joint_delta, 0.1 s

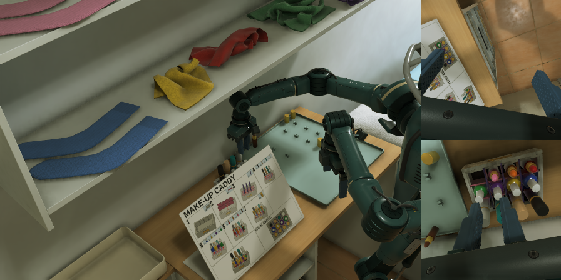R joints 83 58 -82 68 85 -90 65, 532 -449 177, 1 0 -100, 82 57 1, 23. L joints 101 9 -76 100 -76 104 -86, 351 -32 330, 0 0 -100, 0 100 0, 110. Torso joints 404. Base. Camera 799 1001 1362, -8 -79 -61, -98 19 -12

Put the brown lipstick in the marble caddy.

R526543513508487468463513 L500500500500500500500500 B500500500
